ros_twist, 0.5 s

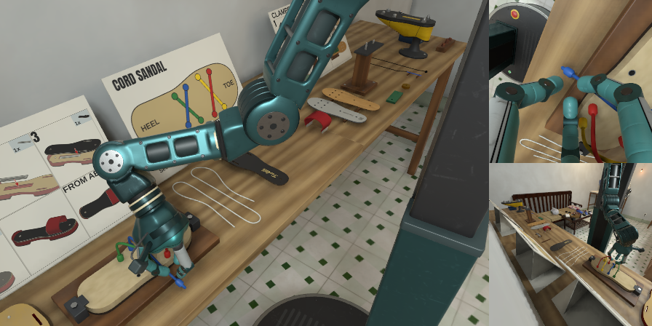R 286 256 60, -8 -4 -100, 98 -17 -7, 20, tips 0 -19 152, 16 9 152, -16 9 152. Base. Camera -73 564 669, 42 -67 -62, -85 -52 -1

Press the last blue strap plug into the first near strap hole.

twist: {linear: {x: 0.002, y: 0.005, z: -0.040}, angular: {x: 0.06, y: -0.07, z: -0.06}}
gripper: {position: 0.021}
thumb: {thumb_x: 0.000, thumb_y: 0.000, thumb_z: 0.000}
index: {index_x: 0.000, index_y: 0.000, index_z: 0.000}
middle: {middle_x: 0.000, middle_y: 0.000, middle_z: 0.000}
cmd_vel: {linear: {x: 0.000, y: 0.000}, angular: {z: 0.000}}
